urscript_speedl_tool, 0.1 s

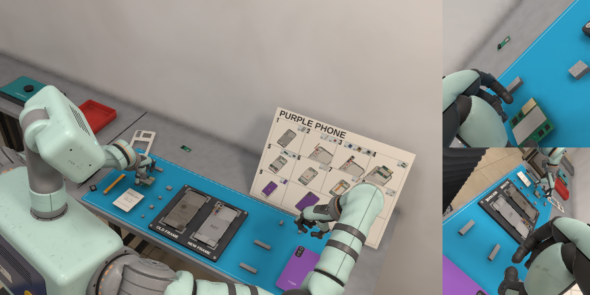R 261 883 693, 0 100 0, -85 0 53, 1, tips 15 29 91, 15 50 92, 6 36 62. L -202 1032 1021, 0 100 0, -42 0 -91, 33, tips 13 -8 93, 13 -71 93, 5 -36 63. Base. Camera 1053, 3 66 75, 100 -4 0

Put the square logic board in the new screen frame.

speedl(in_tool([0.000, 0.000, 0.000, 0.00, 0.00, 0.00]), a=5) # right
rq_move(251) # right
set_thumb([0.000, 0.000, 0.000]) # right
set_index([0.000, 0.000, 0.000]) # right
set_middle([0.000, 0.000, 0.000]) # right
speedl(in_tool([-0.006, 0.009, 0.040, 0.00, 0.00, 0.00]), a=5) # left
rq_move(150) # left
set_thumb([0.000, 0.000, 0.000]) # left
set_index([0.000, 0.000, 0.000]) # left
set_middle([0.000, 0.000, 0.000]) # left
set_base([0.000, 0.000, 0.00])
